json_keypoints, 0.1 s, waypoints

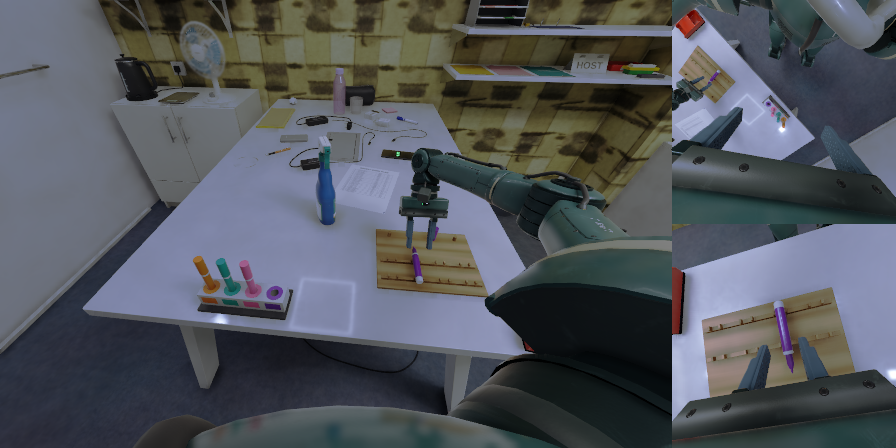R 412 -466 72, -42 28 -86, 58 81 -1, 40. L 287 -31 613, 0 0 -100, 0 100 0, 110. Base. Head -30 41. Camera 103 -42 555, 66 -37 -65, -49 -87 0
{"right": {"points": [462.0, -499.8, 175.8, 394.5, -490.4, 72.5, 429.4, -441.4, 71.7]}, "left": {"points": [287.0, -30.3, 733.1, 287.0, 34.4, 612.9, 287.2, -95.6, 613.2]}, "base": [0.0, 0.0, 0.000], "head": [-0.517, 0.714]}

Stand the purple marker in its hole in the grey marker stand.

{"right": {"points": [453.2, -494.7, 160.9, 387.6, -483.0, 57.5, 419.0, -438.9, 56.7]}, "head": [-0.510, 0.714]}
